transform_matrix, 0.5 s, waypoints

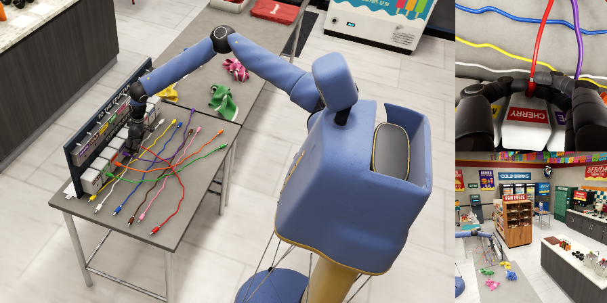R 926 -238 54, 10 0 -100, -4 100 0, 8, tips 0 -17 157, 15 13 159, -15 15 160. Base. Camera 150 1082 1547, 16 -69 -71, -95 -30 8
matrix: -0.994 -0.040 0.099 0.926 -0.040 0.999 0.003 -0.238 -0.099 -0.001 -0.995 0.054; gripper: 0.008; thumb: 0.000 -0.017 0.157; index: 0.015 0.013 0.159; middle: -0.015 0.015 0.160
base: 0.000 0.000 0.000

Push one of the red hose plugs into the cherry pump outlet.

matrix: -0.993 -0.035 0.116 0.942 -0.035 0.999 0.002 -0.239 -0.116 -0.002 -0.993 0.054; gripper: 0.000; thumb: 0.000 0.005 0.142; index: 0.015 -0.006 0.148; middle: -0.015 -0.007 0.147
